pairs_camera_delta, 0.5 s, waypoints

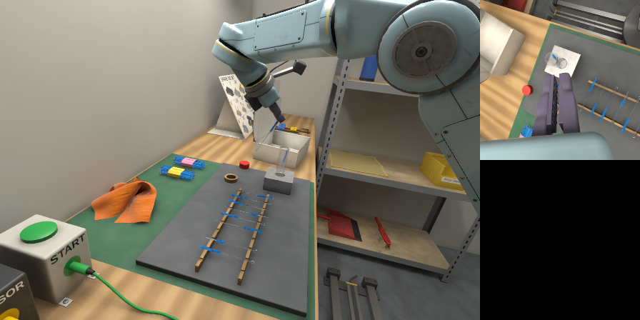R 97 -107 617, 54 61 58, 28 52 -81, 4. Base. Camera 364, 10 -92 -39

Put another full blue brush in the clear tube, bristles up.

position x=+14 y=-49 z=+62 rotation rx=+4.4 ry=+1.2 rz=-29.0 grip=-4 | base forward=+0 left=+0 turn_left=+0.0
